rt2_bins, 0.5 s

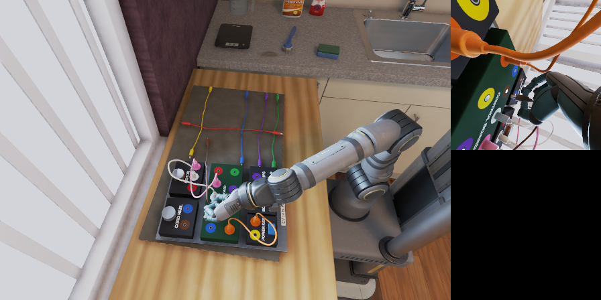R 536 202 980, 65 -45 -62, 57 82 0, 1, tips 11 28 90, 17 46 91, 6 38 53. Base. Camera 448 507 1623, 9 -61 -79, -99 -14 -1

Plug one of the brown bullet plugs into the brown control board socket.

0 132 129 122 145 119 127 255 128 128 128 128 128 128 128 128 128 128 128 128
